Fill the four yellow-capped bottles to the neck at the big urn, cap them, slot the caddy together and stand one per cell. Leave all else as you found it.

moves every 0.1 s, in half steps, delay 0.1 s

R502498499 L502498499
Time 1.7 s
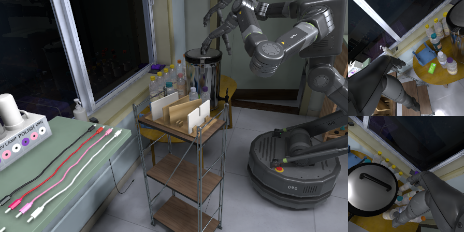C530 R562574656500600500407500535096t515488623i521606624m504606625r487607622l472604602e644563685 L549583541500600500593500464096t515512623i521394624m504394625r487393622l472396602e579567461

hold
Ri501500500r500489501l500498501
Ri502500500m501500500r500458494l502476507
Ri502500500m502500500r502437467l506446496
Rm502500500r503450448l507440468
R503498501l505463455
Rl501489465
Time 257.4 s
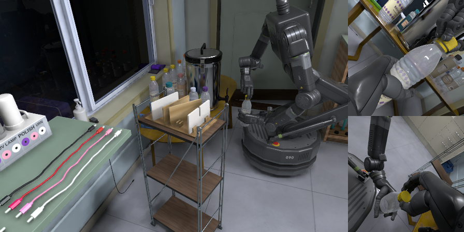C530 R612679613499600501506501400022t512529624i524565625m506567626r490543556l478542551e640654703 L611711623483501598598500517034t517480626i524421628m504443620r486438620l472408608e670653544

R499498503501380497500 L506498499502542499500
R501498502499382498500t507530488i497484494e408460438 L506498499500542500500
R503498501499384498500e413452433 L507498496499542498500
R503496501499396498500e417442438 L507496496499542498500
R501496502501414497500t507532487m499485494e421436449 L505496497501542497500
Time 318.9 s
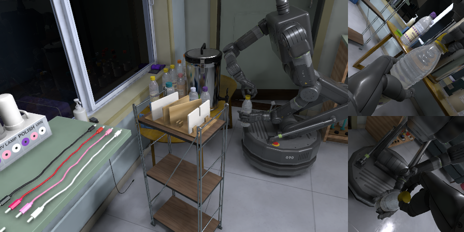C530 R612679613500600500599500490023t516529624i524566624m506568625r490540564l479539558e597626687 L607711620433502575575502567033t517480625i524422628m503443620r486439620l472408608e685652566

R503498501500570500500r500500497
R501498502500590500500r500500497l500500498
R501498502498600501500r500500497l500500498
R501498502498602501500
R503498501500604500500r500501498l500501498
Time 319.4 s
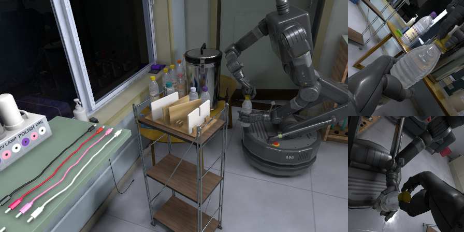C530 R612679613500600500578500438022t516530624i524565625m505568625r490540559l479540554e604632701 L607711620433502575575502567033t517480625i524422628m503443620r486439620l472408608e685652566

R502498499500604500500
R502498499500598500500
R500498500498586501500r499501498l500501498
R500498500498572501500
R500498500500556500500
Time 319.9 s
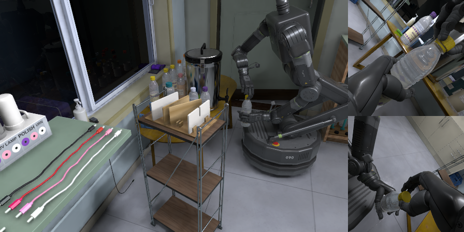C530 R613679613500600500508500400022t515529624i524565625m505568625r490541557l478541552e620640713 L607711620434502575575502566033t517480625i524422628m503443620r487440620l472408608e685652566

R500500500501544502500r500502499
R499500498501540502500
R500498500500540500500
R500498500500540500500t509530488i497488496m500481492
R500498500500540500500
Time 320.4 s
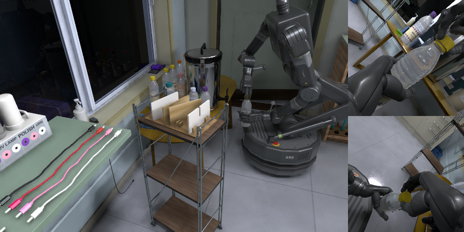C530 R613680613500600500469500405021t510530623i524563625m505569625r490543555l478542550e632647712 L607711620434502575575502566033t517480625i524421628m503443620r487440620l472408608e685652566

R500498500501540502500t511530488 Li500503500r500502499
R502498499501540502500 Lt501492499r500503499
R502498499500540500500t512530488 Ll501501500
R500496500500534500500
R500496500500524500500t513530487 Lr500502499
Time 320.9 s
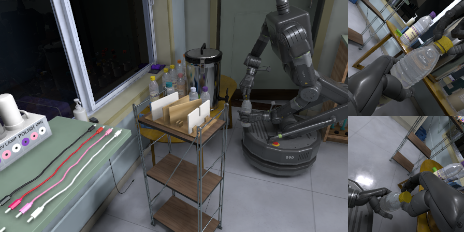C530 R613680613500600500442500418022t510530623i524564625m506569626r490543555l478542550e642653707 L607711620434502575575503566031t517479625i524422628m504443620r487441619l472408608e685652566

R500496500501518502500e510506488
R500496500501514502500
R500496500500514500500t514531487m499480491
R500496500500514500500
R500496500500514500500
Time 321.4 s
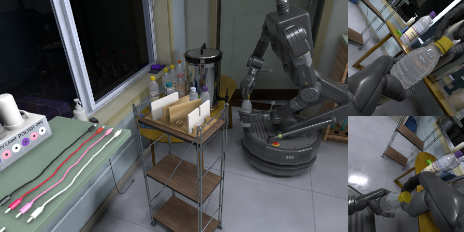C530 R613680613500600500429500429022t510530623i524564625m506569626r490543555l478542550e646655704 L607711620434502575575503566031t517478625i524422628m504443619r487442618l472409608e685652566

R500496500500514500500
R500496500500516500500t514531487
R500496500500516500500
R500496500501514502500
R500496500501514502500
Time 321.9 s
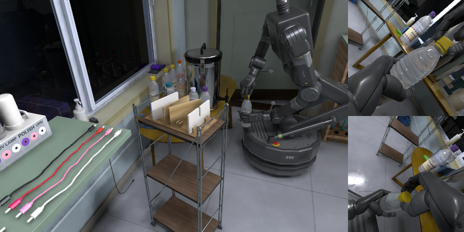C530 R613680613500600500421500438022t512529624i524564625m505568625r490543555l478542550e649656702 L607711620434503575575503566031t517478625i524422628m504443619r487442618l472409608e685652566

R500496500500514500500t515531486i497487495
R500496500500516500500
R500496500500516500500
R500496500500516500500
R500496500500516500500t510529488
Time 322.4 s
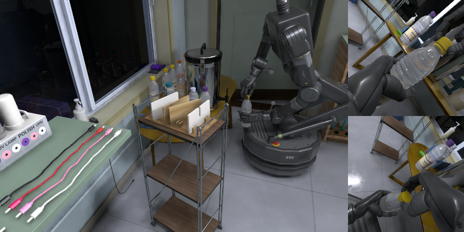C530 R613680613500600500415500447020t517531623i523563624m505568625r490543555l478542550e652657699 L607711620434503575575503566031t517479625i524422628m504444619r487442619l472409608e685652566

R501496502500514500500t493520492i499491497m501484494
R503498501502518499500t492510497i500491498 Lt504491499i500499500
R504500503502528499500t493510496i500490497m500492497
R504500503502528499500t495510495i499487496m499491497 Ll500501500
Rt495510496 Li500502500
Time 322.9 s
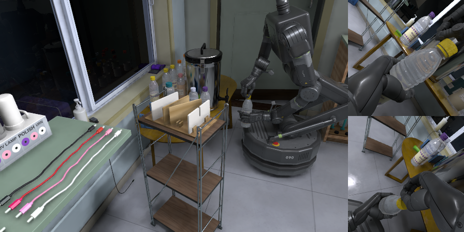C530 R612679613500600499408500461000t524552617i523559624m506556622r490543555l478542550e656659694 L608711620433503574575504567033t515481625i524423628m504444619r487442619l472408608e685652567

Rt495508497i499488496 Lr500503499
Rt494505499i499489497m501495499
R504502503500500500500t494502500i499490497m501498500
Rt493498501i499492498m501499500
Rt493496502i500493498m500500501
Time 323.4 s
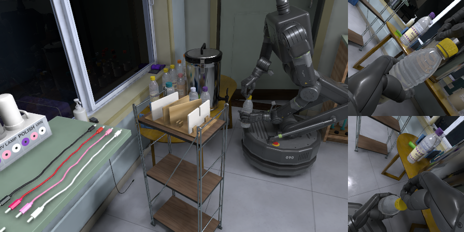C530 R612679613500600499405499468000t523551619i523559625m506552622r490543555l478542550e658659692 L608711620433503574574504567032t515480625i524424628m504444619r486441619l472408608e685652567

R504500503t493494503i500494499m500501501
R504490503t492489504i500500499m500506502r500499502l500499501
R504476503t492477505i500509500m500516502r500498506l501498505
R504466503t493471504i501515500m500520502r500498509l501498507e486500487
R504468503502494499500t496472503i500514500m500516501r500498507l500499504
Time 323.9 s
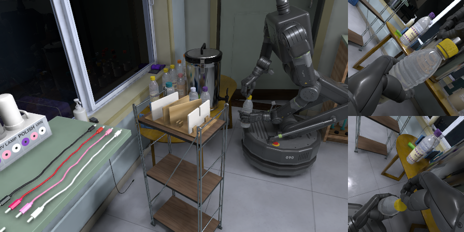C530 R612677613499600499405499468000t519545621i523561625m506559625r490542558l478541552e658659691 L608711620433503574574504567032t515481625i524425628m504444619r486441619l472408608e685652567

R500478500502468499500t499487500i500508500r500499505l500500502 L498496501502502499500t502494500i500503500r500502499
R500490500502434499500r500500502l500500502 L496496502502500504500t501494500r500503499
R498498501500404500500t500499500e417470582 L495496503501500506500
R500498500500386500500 L493496504499500507500t501493499
R499498503500378500500l501500501 Lt500492499
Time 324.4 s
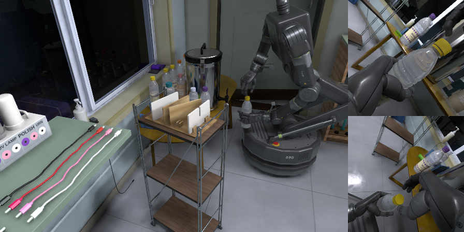C530 R613673613500600501418500443041t515519624i524575625m506575626r490540566l478540558e648657698 L607711620433500574574504567031t517479625i524423628m504444619r486444618l471409608e684653567

R501498502499376498500
R501498502499376498500
R498498501499378498500
R498498501499390498500
R497498499498408496500
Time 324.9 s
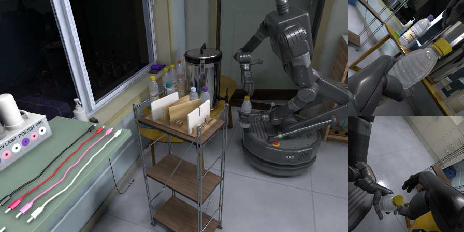C530 R613673613499600501505501400042t515518624i524575625m506575626r490541566l479540559e620641711 L606711620433498575574506567030t516478625i524423628m504444619r486444618l471409608e682654567

R500498500498442496500
R502498499
R503498501
hold
hold
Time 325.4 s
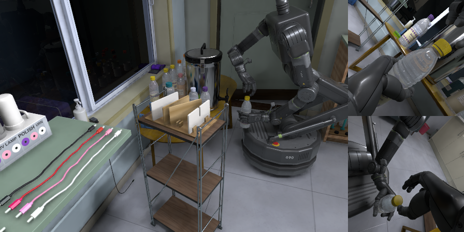C530 R613673613500600500555500416042t515518624i524575625m506575626r490541566l479540559e610635707 L606711620433498575574506567030t516478625i524423628m504444619r486444618l471409608e682654567

L503492501500500500500
L501488502501500502500
L501484502
L501484502501502502500
R500506500
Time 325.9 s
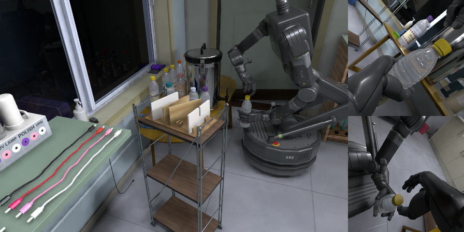C530 R613673613500600500555500416042t515518624i524575625m506575626r490541566l479540559e610635707 L606709620433497575574506567030t516478625i524423628m504444619r486444618l471409608e683653567

R502514499501500502500 L503492501
R502522499
R502522499 L500496500
R503522501
R501518502
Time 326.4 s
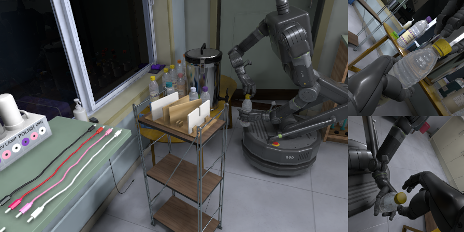C530 R612676613500600500555500416042t515518624i524575625m506575626r490541566l479540559e611636707 L606708620434496575575506566030t516478625i524423628m504444619r486444618l471409608e684653566

R501512502
hold
hold
hold
L501498502504498498500
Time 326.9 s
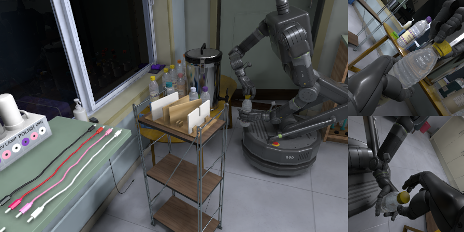C530 R613679613500600500555500416042t515518624i524575625m506575626r490541566l479540559e612637707 L606708620434496575575506566030t516478625i524423628m504444619r486444618l471409608e684653566

L501500502505498497500
hold
L500500500502500499500
hold
hold
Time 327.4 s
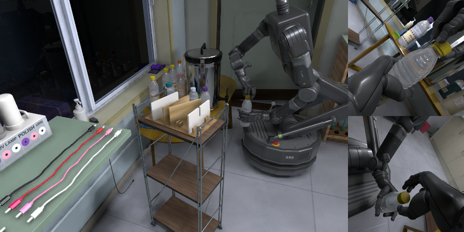C530 R613679613500600500555500416042t515518624i524575625m506575626r490541566l479540559e612637707 L606709620433494574574503567030t516478625i524423628m504444619r486444618l471409608e683653567

L501496502
Rt500505500i500494500m500494500
Rt500511500i500489500m500488500
Rt500512500i500488500m500487500
Rt500511500i500489500
